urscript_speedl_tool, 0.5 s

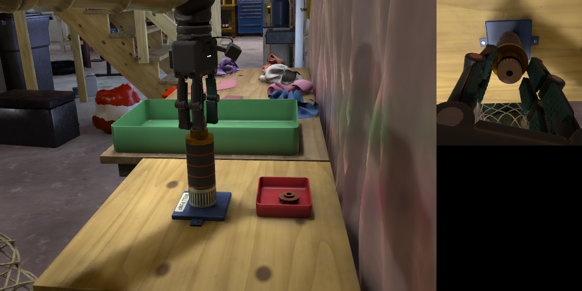R -46 224 824, 0 100 0, -46 0 -89, 42. Base. Camera 418, -1 33 95, 100 4 0

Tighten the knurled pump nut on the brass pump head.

speedl(in_tool([0.000, 0.000, 0.000, 0.00, 0.00, -0.98]), a=5)
rq_move(255)
set_base([0.000, 0.000, 0.000])
